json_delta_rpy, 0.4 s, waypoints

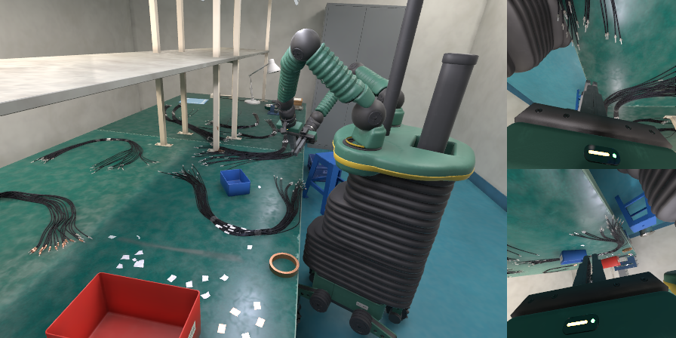R 405 -9 868, 0 86 -50, -100 0 0, 7. L 406 18 909, 0 -50 -87, 100 0 0, 0. Base. Camera -143 1218 1362, 49 -77 -41, -83 -56 6

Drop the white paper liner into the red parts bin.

{"right": {"position": {"x": 0.1, "y": -17.7, "z": -27.3}, "rotation": {"roll": 0.5, "pitch": 0.0, "yaw": 0.0}, "grip": 0.08}, "base": {"forward": 0.0, "left": -0.2, "turn_left": 0.0}}
